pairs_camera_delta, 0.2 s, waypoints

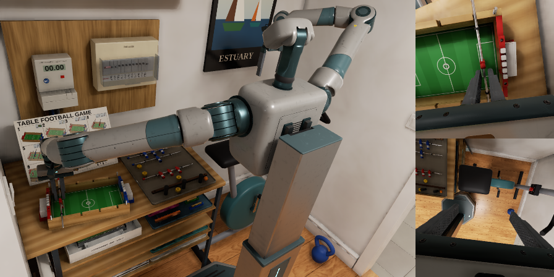R 311 -340 1596, -14 84 53, 81 -21 54, 128. L -633 247 1337, -13 84 53, -90 12 -41, 17. Base. Camera 1903, 14 -83 -53

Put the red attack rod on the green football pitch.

R: rotation rx=+0.0 ry=+0.0 rz=+0.1 | L: position x=+0 y=+0 z=+0 rotation rx=+0.1 ry=+0.0 rz=+0.0 | base forward=+0 left=+0 turn_left=+0.0
